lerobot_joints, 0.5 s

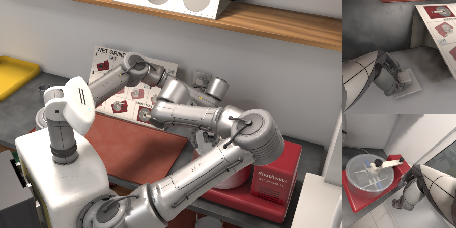R joints 116 44 -84 132 88 -98 137, 506 -18 293, -1 0 -100, 89 -45 -1, 27, tips 14 20 134, 16 80 135, 7 47 80, -11 44 71. L joints 89 43 -107 71 57 -82 -58, 824 420 179, 43 90 0, -2 1 100, 20, tips 14 -25 134, 17 -74 135, 7 -48 68, -11 -47 60. Torso joints 710. Base. Camera -170 -860 1197, 44 68 -59, 84 -54 1
{"right_j1.pos": 115.5, "right_j2.pos": 43.8, "right_j3.pos": -83.8, "right_j4.pos": 132.4, "right_j5.pos": 87.9, "right_j6.pos": -97.7, "right_j7.pos": 136.8, "right_grip.pos": 26, "right_thumb_x.pos": 13.7, "right_thumb_y.pos": 20.5, "right_thumb_z.pos": 133.8, "right_index_x.pos": 16.5, "right_index_y.pos": 80.4, "right_index_z.pos": 135.2, "right_middle_x.pos": 7.1, "right_middle_y.pos": 47.2, "right_middle_z.pos": 79.6, "right_ring_x.pos": -10.6, "right_ring_y.pos": 43.8, "right_ring_z.pos": 71.1, "left_j1.pos": 88.9, "left_j2.pos": 43.3, "left_j3.pos": -107.4, "left_j4.pos": 70.6, "left_j5.pos": 56.6, "left_j6.pos": -81.7, "left_j7.pos": -58.4, "left_grip.pos": 19, "left_thumb_x.pos": 14.4, "left_thumb_y.pos": -25.1, "left_thumb_z.pos": 133.5, "left_index_x.pos": 17.2, "left_index_y.pos": -74.3, "left_index_z.pos": 134.9, "left_middle_x.pos": 6.9, "left_middle_y.pos": -48.4, "left_middle_z.pos": 67.5, "left_ring_x.pos": -10.6, "left_ring_y.pos": -46.9, "left_ring_z.pos": 60.3, "t1.pos": 709.6, "forward.pos": 0.0, "left.pos": 0.0, "turn_left.pos": 0.0}

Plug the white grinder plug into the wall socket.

{"right_j1.pos": 115.5, "right_j2.pos": 43.8, "right_j3.pos": -83.8, "right_j4.pos": 132.3, "right_j5.pos": 87.9, "right_j6.pos": -97.7, "right_j7.pos": 136.8, "right_grip.pos": 27, "right_thumb_x.pos": 13.9, "right_thumb_y.pos": 20.2, "right_thumb_z.pos": 133.9, "right_index_x.pos": 17.1, "right_index_y.pos": 80.8, "right_index_z.pos": 135.2, "right_middle_x.pos": 7.1, "right_middle_y.pos": 47.0, "right_middle_z.pos": 79.1, "right_ring_x.pos": -10.7, "right_ring_y.pos": 43.8, "right_ring_z.pos": 71.2, "left_j1.pos": 88.9, "left_j2.pos": 43.3, "left_j3.pos": -107.3, "left_j4.pos": 71.4, "left_j5.pos": 56.3, "left_j6.pos": -82.1, "left_j7.pos": -57.7, "left_grip.pos": 22, "left_thumb_x.pos": 14.0, "left_thumb_y.pos": -22.8, "left_thumb_z.pos": 133.3, "left_index_x.pos": 17.0, "left_index_y.pos": -77.0, "left_index_z.pos": 135.2, "left_middle_x.pos": 6.9, "left_middle_y.pos": -48.4, "left_middle_z.pos": 67.5, "left_ring_x.pos": -10.6, "left_ring_y.pos": -47.0, "left_ring_z.pos": 60.3, "t1.pos": 709.7, "forward.pos": 0.1, "left.pos": 0.2, "turn_left.pos": 0.0}
